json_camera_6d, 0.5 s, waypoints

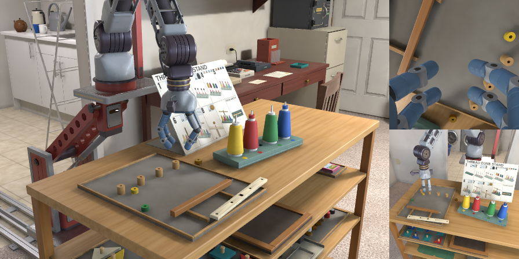R -41 34 1177, 1 95 33, -98 -6 19, 33, tips 18 -25 146, 18 24 146, -18 24 147, -18 -24 147. Base. Camera 564, 0 -95 -32
{"arm": {"position": [-0.041, 0.034, 1.177], "rotation": [-0.195, 0.321, -0.927, -0.981, -0.057, 0.186], "gripper": 0.033, "thumb": [0.018, -0.025, 0.146], "index": [0.018, 0.024, 0.146], "middle": [-0.018, 0.024, 0.147], "ring": [-0.018, -0.024, 0.147]}, "base": [0.000, 0.000, 0.000]}

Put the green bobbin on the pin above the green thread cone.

{"arm": {"position": [-0.116, 0.137, 1.121], "rotation": [-0.481, 0.288, -0.828, -0.877, -0.147, 0.458], "gripper": 0.033, "thumb": [0.018, -0.025, 0.146], "index": [0.018, 0.024, 0.146], "middle": [-0.018, 0.024, 0.147], "ring": [-0.018, -0.025, 0.147]}, "base": [0.000, 0.000, 0.000]}
